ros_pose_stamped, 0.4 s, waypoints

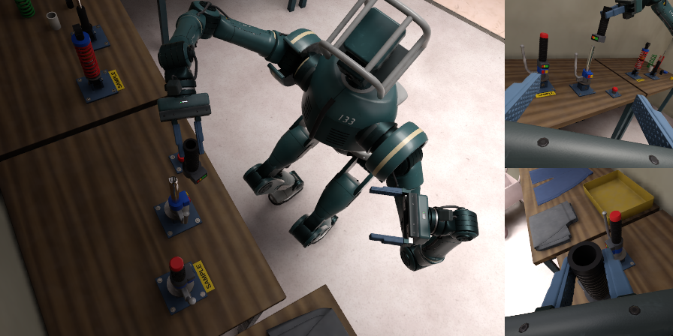R 560 -57 383, 38 78 -50, 90 -44 0, 32. L 289 302 303, 67 -74 -7, -74 -67 0, 110. Base. Camera 830 344 1227, -37 -30 -88, -76 64 10
right_pose: {position: {x: 0.5602, y: -0.0569, z: 0.3832}, orientation: {x: -0.735, y: -0.457, z: -0.426, w: 0.264}}
right_gripper: {position: 0.0322}
left_pose: {position: {x: 0.2888, y: 0.3017, z: 0.3029}, orientation: {x: 0.669, y: -0.295, z: 0.623, w: 0.277}}
left_gripper: {position: 0.1100}
base: {forward: 0.0000, left: 0.0000, turn_left: 0.000}

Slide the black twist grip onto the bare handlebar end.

right_pose: {position: {x: 0.5254, y: -0.0564, z: 0.3602}, orientation: {x: -0.717, y: -0.485, z: -0.415, w: 0.280}}
right_gripper: {position: 0.0004}
left_pose: {position: {x: 0.2889, y: 0.3013, z: 0.3030}, orientation: {x: 0.669, y: -0.295, z: 0.623, w: 0.277}}
base: {forward: -0.0001, left: -0.0001, turn_left: 0.000}
